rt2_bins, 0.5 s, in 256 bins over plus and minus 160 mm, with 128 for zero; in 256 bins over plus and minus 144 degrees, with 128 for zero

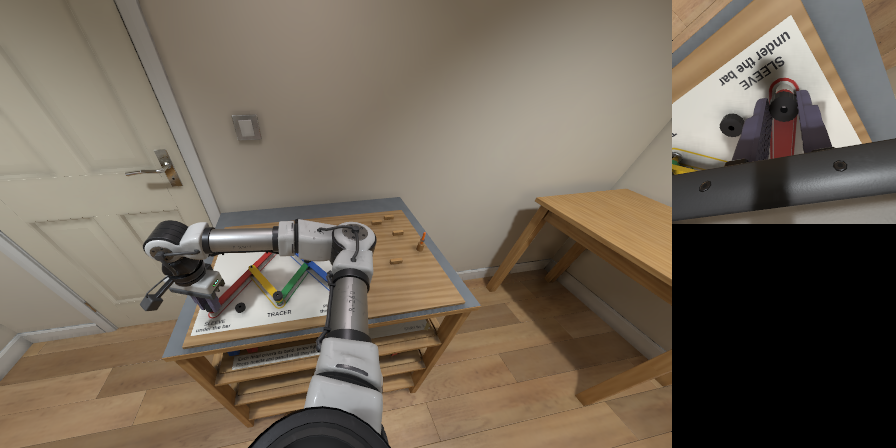R 628 254 849, 0 0 -100, 35 94 0, 25. Base. Camera 255 -14 1371, 78 -13 -62, -16 -99 0

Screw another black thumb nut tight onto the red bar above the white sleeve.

0 128 127 128 128 128 72 211 128 128 128
